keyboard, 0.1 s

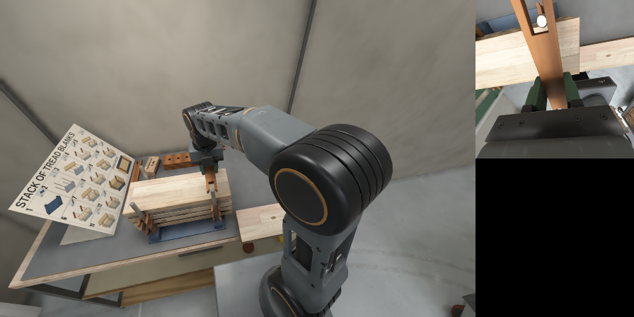R -93 440 387, 0 100 -1, 98 0 20, 31. Base. Head -12 46. Camera 727, 0 72 70, 100 0 0

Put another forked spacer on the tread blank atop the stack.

> a1 f2 x31
